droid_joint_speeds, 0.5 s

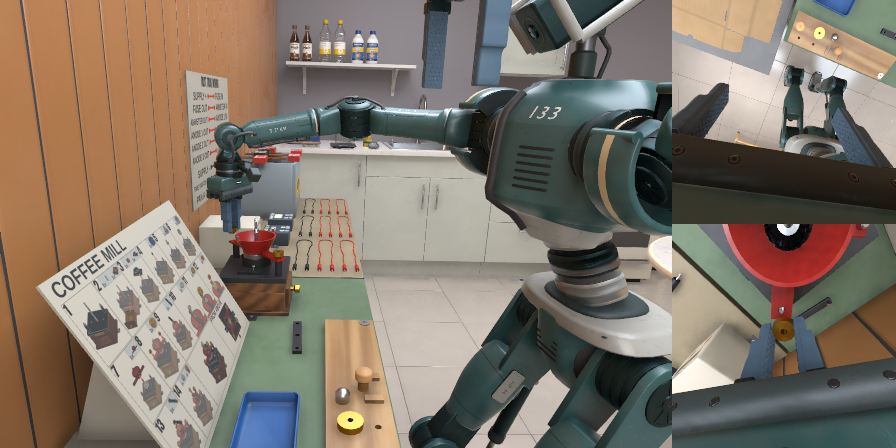R joints 95 39 -109 49 -76 80 -136, 600 -385 925, 0 0 -100, 58 82 0, 21. L joints 145 53 -104 101 -51 113 -128, 350 261 1249, 0 0 -100, 0 -100 0, 110. Torso joints 389. Base. Camera 533 688 1224, -16 -95 -26, -99 16 3

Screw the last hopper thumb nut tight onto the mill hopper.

[0.00, 0.04, -0.01, 0.11, -0.02, -0.03, 0.06, 1.00, 0.00, 0.00, 0.00, 0.00, 0.00, 0.00, 0.00, 0.00, 0.000, 0.000, 0.000, 0.000]
